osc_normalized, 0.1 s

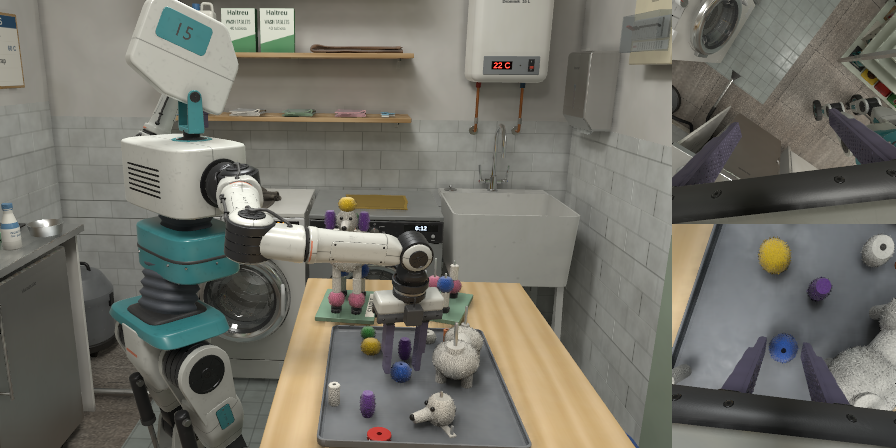R 153 -644 41, 9 15 -98, 85 -52 0, 51. L 350 476 438, 0 0 -100, 0 -100 0, 128. Base. Camera -689 -1346 621, 66 71 -25, 73 -68 1

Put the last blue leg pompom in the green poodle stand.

[0.000, 0.000, -0.027, -0.013, 0.004, 0.000, 0.20, 0.000, 0.000, 0.000, 0.000, 0.000, 0.000, -1.00, 0.000, 0.000, 0.000]
